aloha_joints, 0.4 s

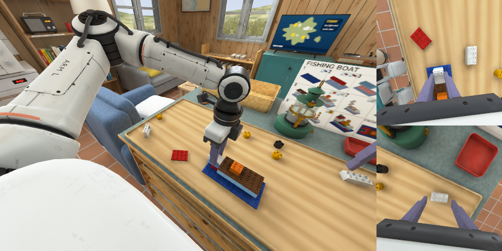R joints 100 21 -110 35 -71 89 -3, 641 -285 70, 0 0 -100, 27 -96 0, 77. L joints 117 33 -113 112 108 -76 159, 404 126 65, 0 0 -100, 100 -4 0, 31. Torso joints 275. Base. Camera 138 50 432, 61 45 -65, 59 -80 0
[2.036, 0.584, -1.969, 1.952, 1.889, -1.320, 2.776, 0.24, 1.753, 0.359, -1.911, 0.607, -1.245, 1.554, -0.053, 0.60, 0.275, 0.000, 0.000, 0.000]

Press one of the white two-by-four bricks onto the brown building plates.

[2.034, 0.586, -1.968, 1.951, 1.892, -1.320, 2.774, 0.33, 1.753, 0.359, -1.911, 0.606, -1.245, 1.554, -0.054, 0.60, 0.275, 0.000, 0.000, 0.000]
